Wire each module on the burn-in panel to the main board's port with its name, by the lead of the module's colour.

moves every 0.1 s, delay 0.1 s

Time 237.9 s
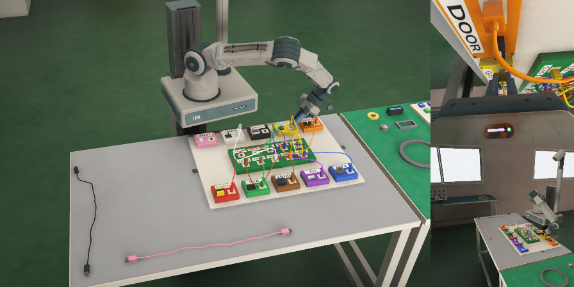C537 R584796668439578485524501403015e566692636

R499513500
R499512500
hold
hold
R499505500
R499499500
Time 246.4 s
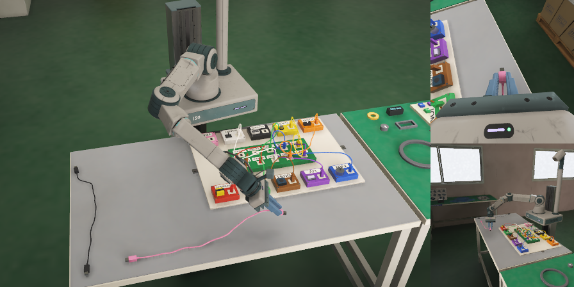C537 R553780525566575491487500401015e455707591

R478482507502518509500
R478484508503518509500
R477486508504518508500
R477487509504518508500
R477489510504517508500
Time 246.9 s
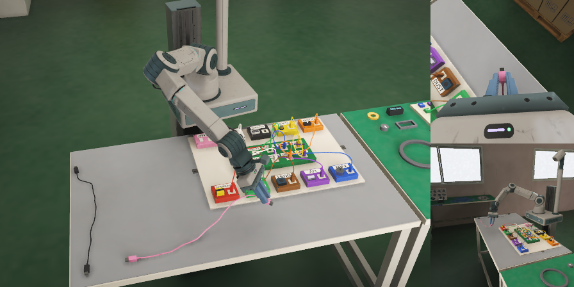C537 R541771529548585477456501410015e457679599

R479491510504516507500
R480494509504514506500
R483495508504512505500
R490497506503508503500
hold
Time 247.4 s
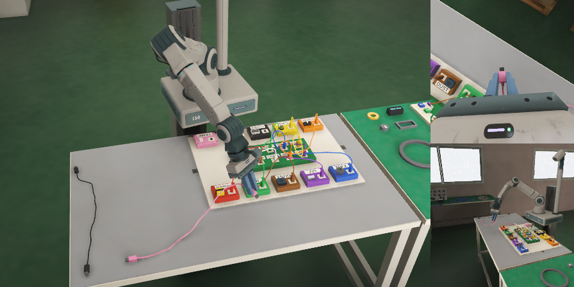C537 R531767534532591473435500424015e464666606

hold
hold
R500499500
hold
B496500500
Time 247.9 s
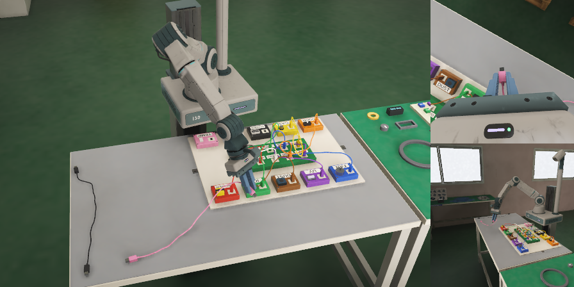C537 R531767534531591473434500425015e464665606

B484500500
B467500500
B453500500
B448500500
B451500500
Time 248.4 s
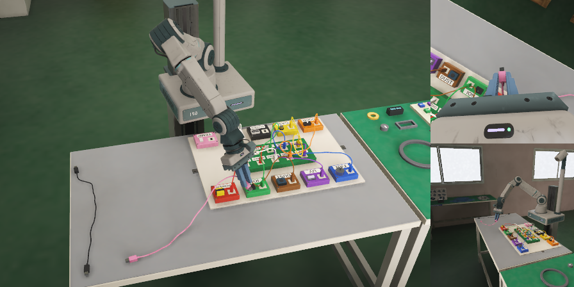C537 R525767548531591473434500425015e457665622

B461500501
B477500501
hold
hold
hold
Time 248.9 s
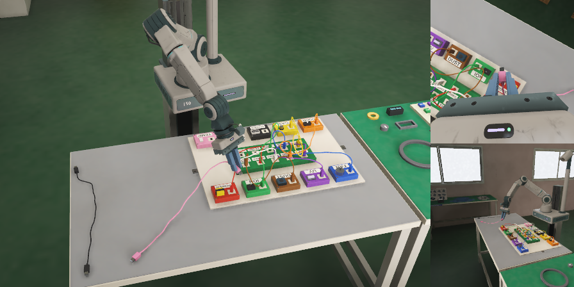C537 R520767561532591472434500425015e453665632

hold
hold
hold
R495499503501504501500
R490498506503508503500
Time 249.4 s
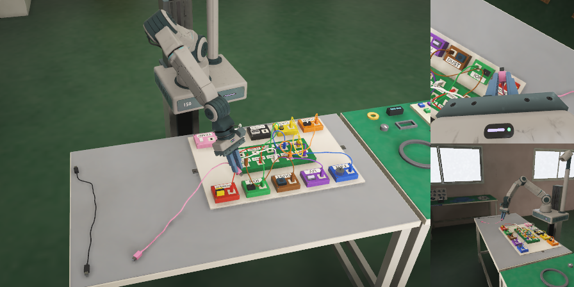C537 R521767560531591473434501425015e454665632

R484496511504512504500
R480497513506515505500
R477497516507517506500
R477498517508518506500
R479499519508518505500
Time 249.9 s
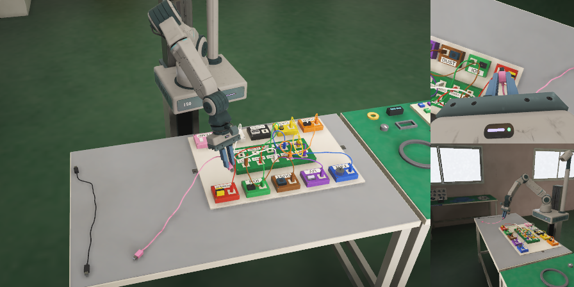C537 R512766566519595475419501441015e458658637

R479500519508517504500
R480501520508517504500
R481501521508517503500
R483500522508517503500
R484500523509518502500
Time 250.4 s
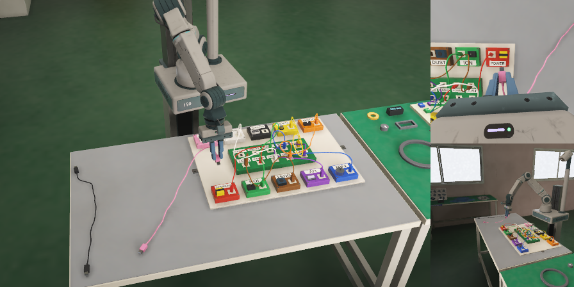C537 R501766577505599486404501472015e461651643

R486500524509518502500e495497505
R487501525509517501500e490498504
R487501526509517500500e485500504
R489501526509517500500e485500504
R491501526510518499500e482502504
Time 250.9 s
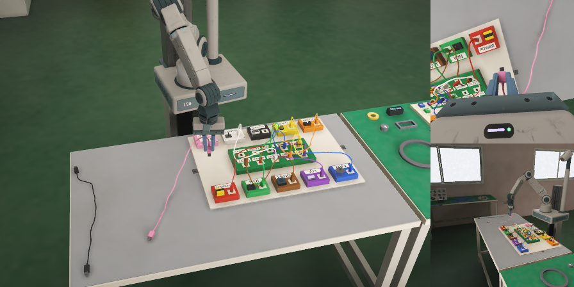C537 R494766590500600501400500504015e456650646

R493500527509517499500e479503504
R493501528509517498500e477503505
R494501528509517498500e478503505
R496502528509518497500e475506505
R498503528508518496500e471508506
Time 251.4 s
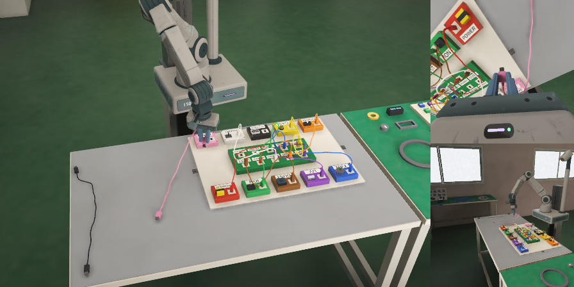C537 R490766604506599516406500534015e445651648

R498503528508517496500e469511507
R499504528508517496500e468512507
R501505528508517495500e466515508
R502505528507517494500e464516509
R502506528507517494500e464518511
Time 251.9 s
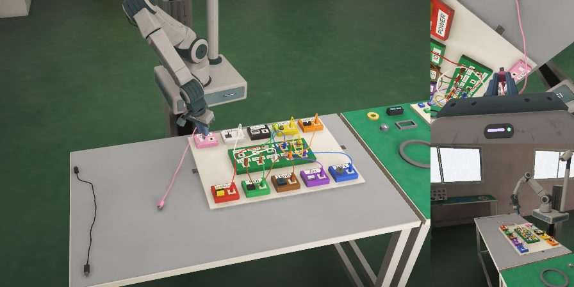C537 R490768618520595525421500562015e428658652

R503507527507518494500e468516512
R505509527506518493500e469518513
R505509527506517493500e471516514
R505511526505517492500e473516514
R505513525505517492500e473519514
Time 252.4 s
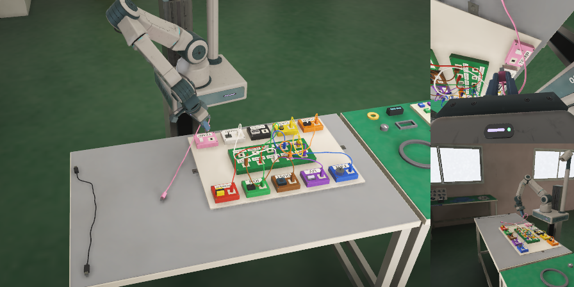C537 R492772632539588526444500583015e413666659

R506515523504517492500e475520513
R505518521504517492500
R505522519503516493500
R504525516502514494500
R503524511501508496500
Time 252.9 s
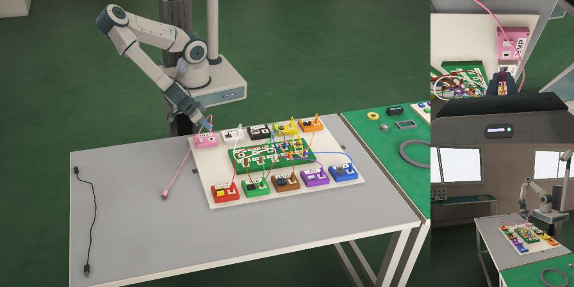C537 R495782643557580517471500596015e404676663

R502520505
R501512501
hold
hold
hold
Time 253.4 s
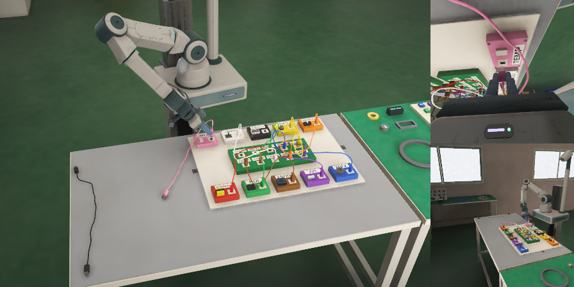C537 R496789645560579515476500597015e404679659

hold
hold
hold
hold
hold
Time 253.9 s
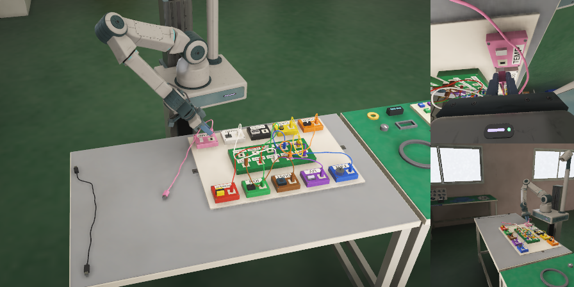C537 R496789645560579515476500597015e404679659

hold
hold
hold
hold
R500504502500501500500
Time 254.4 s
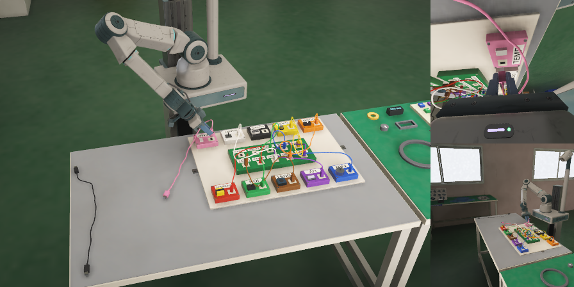C537 R496789645560579515476500597015e404679659

R500507503500501499500
R500507502
R499506501
R500505500
R500505500
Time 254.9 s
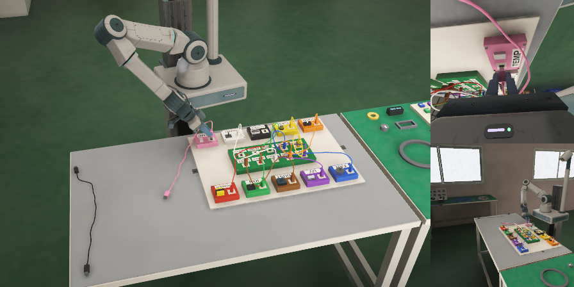C537 R496792646561578515477500597015e403681658

R500505500
R500505500
R499504500
hold
hold
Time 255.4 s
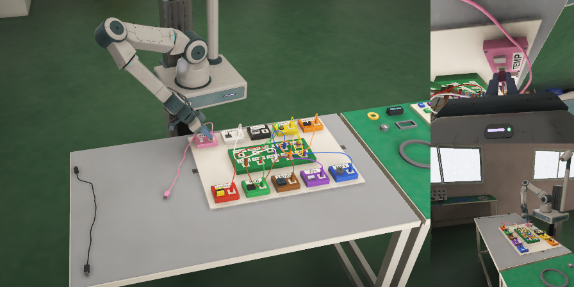C537 R496794646561578515477500597015e403683657

hold
R499505500
R499508500
R499510500
R499511500
R499510500
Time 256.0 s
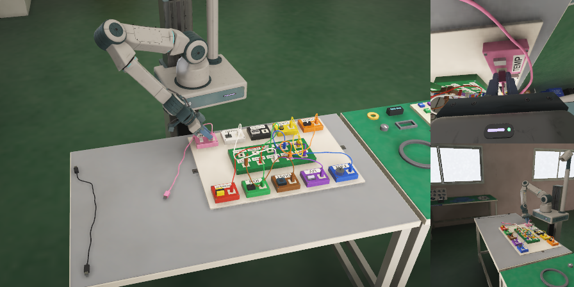C537 R496795646562577514477501597015e402685656

R500511500
hold
hold
R500505500
R500499500
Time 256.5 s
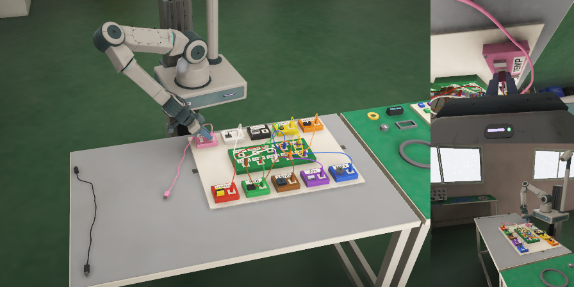C537 R496795646563576515477500597015e401687657

R500498500
hold
R499498500
hold
R500500500500500500500
hold
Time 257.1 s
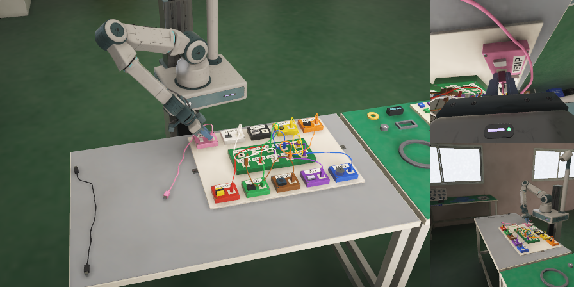C537 R496795646561578515477500597015e404684655

hold
hold
R500500500500500500514
hold
R499499500
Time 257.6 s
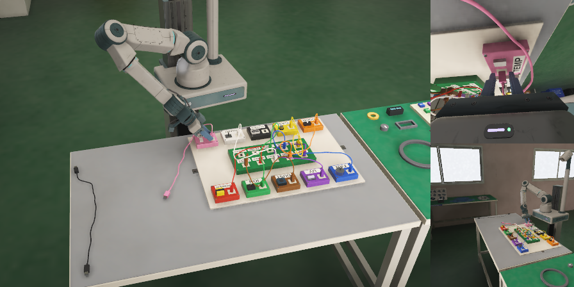C537 R496795646561578515477500597029e403684656

R494492498500500501500
R487482496
R477472490499499502500
R470466485499497504500
R472468482498494508500
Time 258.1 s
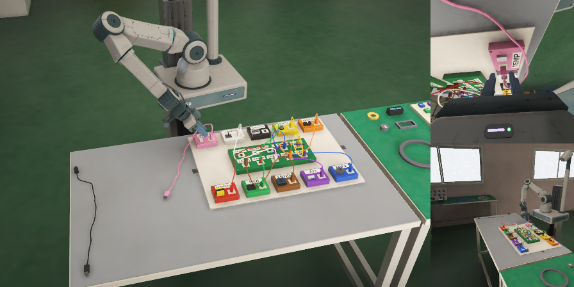C537 R489787643559579514476500597029e400680664

R478475483496491512500
R483482482495489515500
R484485482494489516500
R485486480493489516500
R486487478493489515500
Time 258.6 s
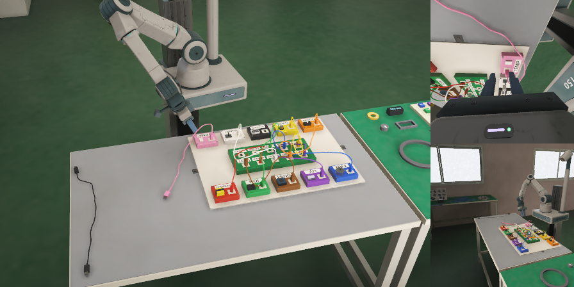C537 R477775633534593515458501591029e412660670

R487489476493489515500
R487491476492489515500
R488493475491489514500
R489495475490489514500e525487492
R490496473490489514500e525489491
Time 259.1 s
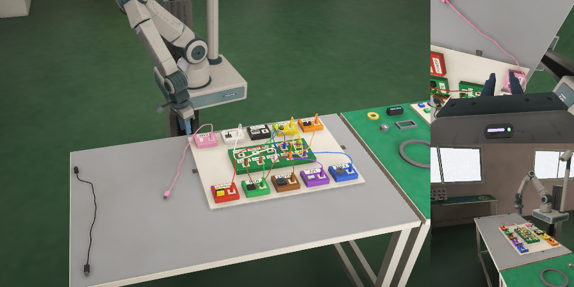C537 R471770620507600504441500581029e427650666

R491497473489489513500
R492498473489489513500
R492500473488489512500
R492501472488489512500
R492503473487489511500
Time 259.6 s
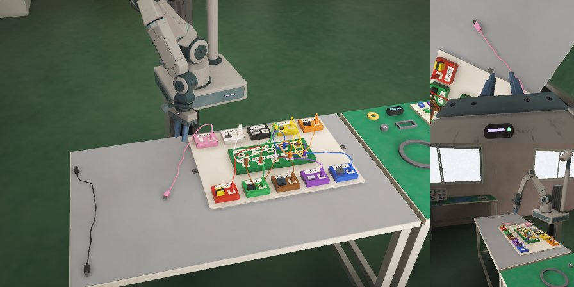C537 R466770606485598484426500567029e439646661

R493504473487489511500e514502487
R492506475487489510500e507506485
R492509475486489510500e501511483
R492511476485489509500e495516481
R494513476485488509500e488523478
